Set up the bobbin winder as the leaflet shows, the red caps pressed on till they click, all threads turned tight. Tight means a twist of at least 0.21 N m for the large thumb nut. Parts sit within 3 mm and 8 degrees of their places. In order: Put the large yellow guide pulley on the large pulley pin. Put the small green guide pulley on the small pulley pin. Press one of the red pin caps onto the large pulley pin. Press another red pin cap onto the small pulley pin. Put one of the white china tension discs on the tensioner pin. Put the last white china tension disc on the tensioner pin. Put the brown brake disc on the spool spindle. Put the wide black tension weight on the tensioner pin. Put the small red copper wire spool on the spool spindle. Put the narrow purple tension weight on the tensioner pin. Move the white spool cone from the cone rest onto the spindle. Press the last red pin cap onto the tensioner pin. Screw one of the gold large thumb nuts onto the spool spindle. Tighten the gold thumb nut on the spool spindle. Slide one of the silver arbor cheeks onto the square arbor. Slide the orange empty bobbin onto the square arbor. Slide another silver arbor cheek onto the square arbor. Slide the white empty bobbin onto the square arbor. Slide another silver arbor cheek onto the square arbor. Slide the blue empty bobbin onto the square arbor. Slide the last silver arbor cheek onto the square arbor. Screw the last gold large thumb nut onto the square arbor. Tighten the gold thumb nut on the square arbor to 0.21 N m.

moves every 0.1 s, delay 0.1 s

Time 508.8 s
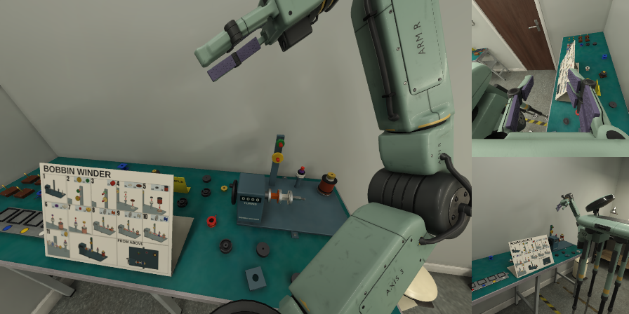C535 R489503314413545479489523597061e570554291

R519471486503488517500
R523473486503488516500
R525474485503487516500
R527476485502487516500
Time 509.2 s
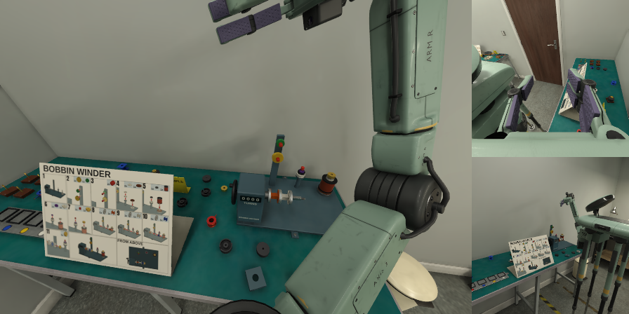C535 R497493309409528468471515594061e568558295

R529475485502487516500
R530475485503488516500
R529476485503488516500
R530476485503488516500
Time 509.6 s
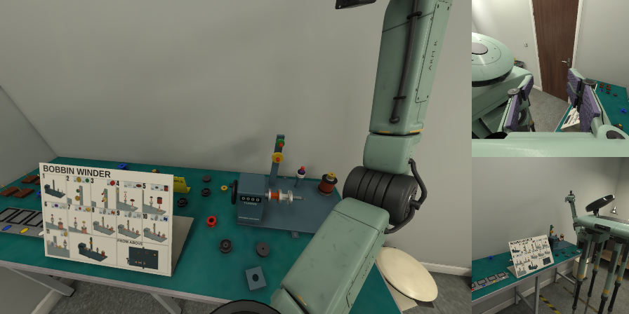C535 R511481302413507451451501587061e565562301

R530477485503487516500
R529479484504487516500
R529482483504486515500
R529486482505487514500
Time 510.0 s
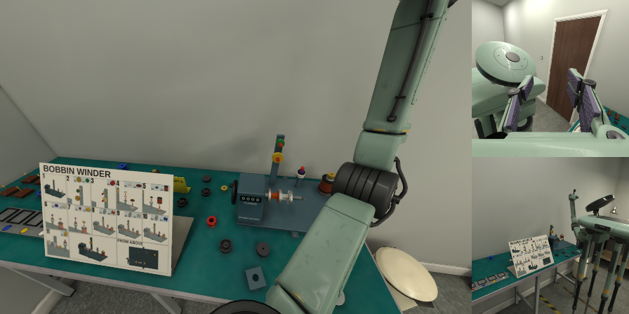C535 R523473295424492436437483576061e561563305

R529490480506486513500e492502508
R529494479508486513500
R528498479509486512500
R527502478509486511500
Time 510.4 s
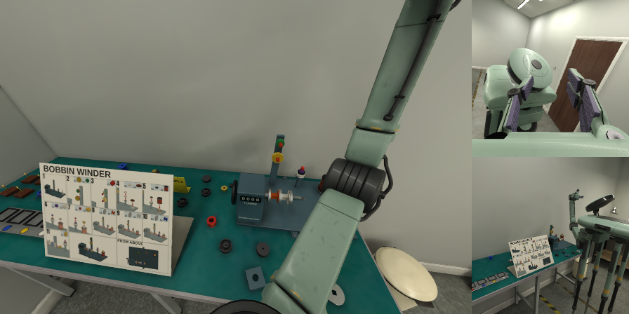C535 R535470287440487421429464560061e558563309

R526507477510486510500
R526511476512486510500
R525515475513486509500
R523519475514486508500
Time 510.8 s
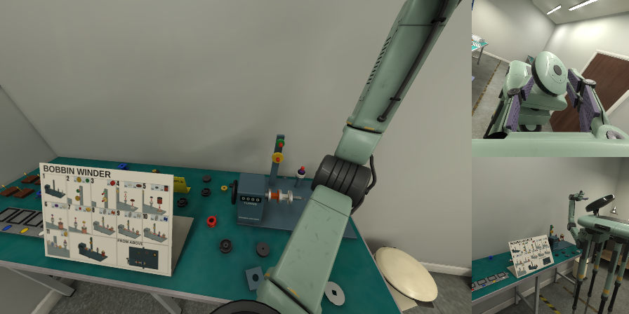C535 R546474277458493410426445539061e553564313

R523522475514487507500
R522524475514488507500
R521524475515488507500
R521525475515487507500e493498505
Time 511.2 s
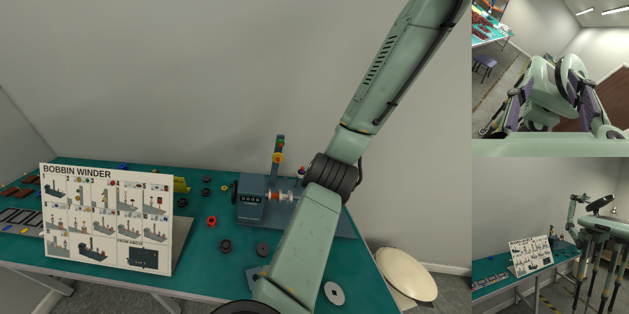C535 R555483266474509404428432513061e549565316

R516519481512490505500e495497503
R509510490
R503502498502498500500
R500500500
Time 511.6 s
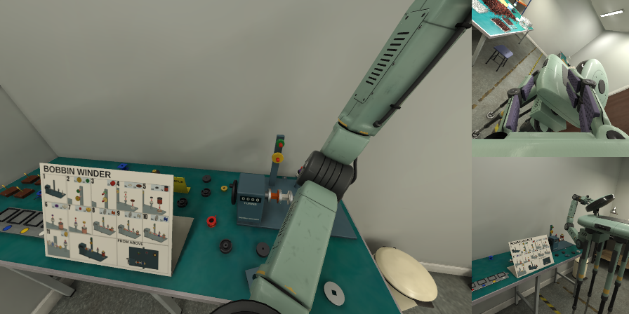C535 R560489261482518403430428499061e548565317

hold
R504505494503498502500
R513515486509493504500
R519523479513489506500
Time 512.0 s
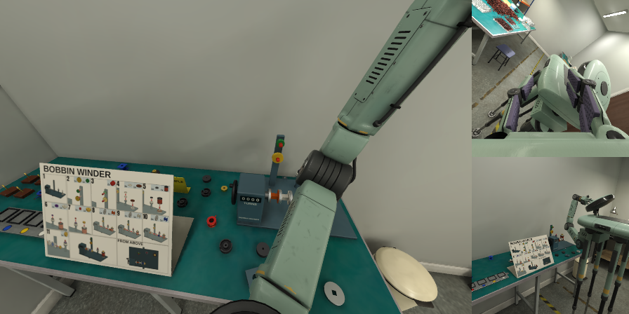C535 R562491259486523404432427492061e547564317

R520527479515488507500
R520528482515488507500
R519529486516487507500
R517529489515488506500
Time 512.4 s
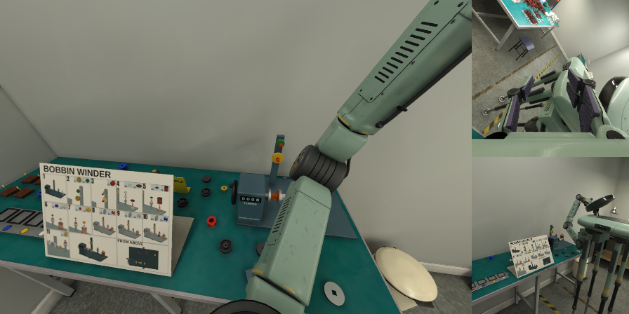C535 R569501252497540408442425469061e544562319

R515530493515488507500
R515532496515488507500e491495503
R514533500515488507500
R513534503515488507500e483493506
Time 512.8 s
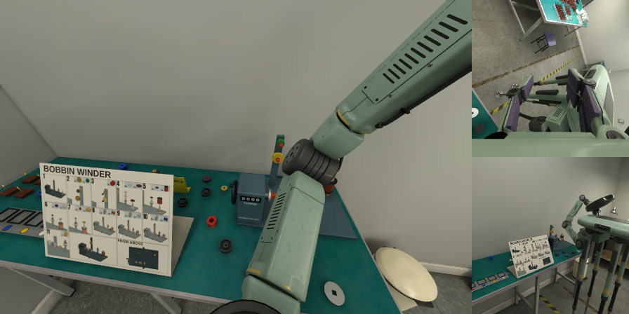C535 R577516249508562422459430441061e539559321

R511535506515488507500e474488508
R509536510515489507500e474489507
R509538514515489507500e477492506
R509539517515488507500e472489506
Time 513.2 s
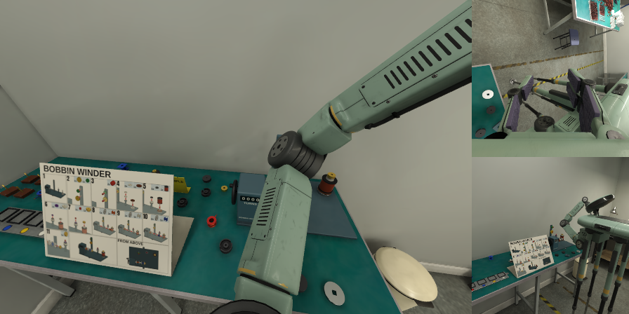C535 R581531253512578438477442422061e529555324

R508539518515488507500e472487504
R507540519515488507500e478490503
R507539519515489507500e487496502
R507540519515489507500
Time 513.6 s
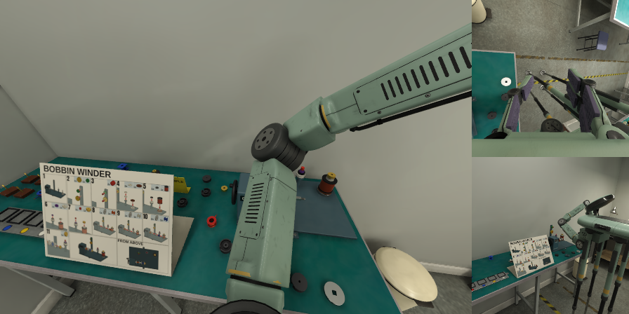C535 R584548260512590458496458409061e520552325

R507540519516488507500
R507540519516488507500
R507539519515488507500
R507539519515489507500
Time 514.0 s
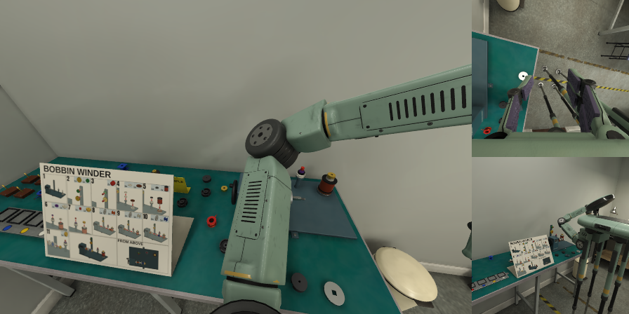C535 R587563267509597478513477404061e517550325

R506536518514490507500
R505530515512491506500
R504521510508493503500e504498498
R502513506505496502500
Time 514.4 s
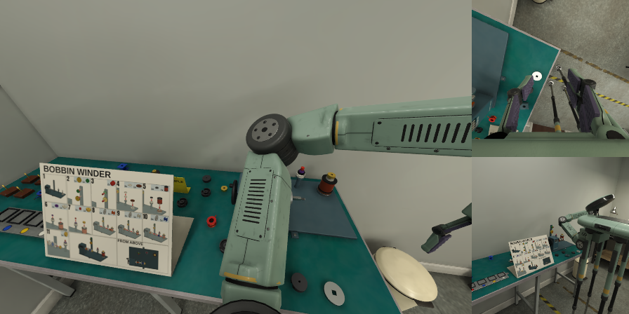C535 R589577274501600498529498404061e518546323

hold
hold
hold
hold
R494500506501501500487
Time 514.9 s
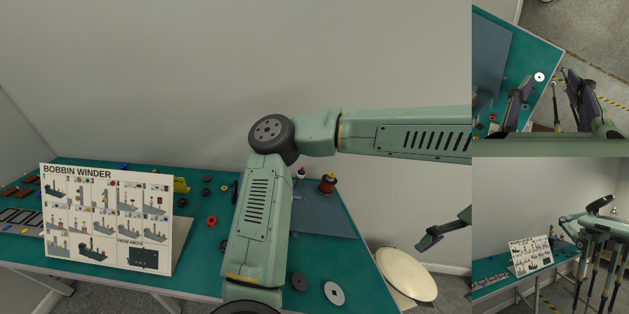C535 R589579275500600499530500405061e518546323

R485501513
R474501523501502500500
R465501529502504500500
R460501534502504500500e447503505
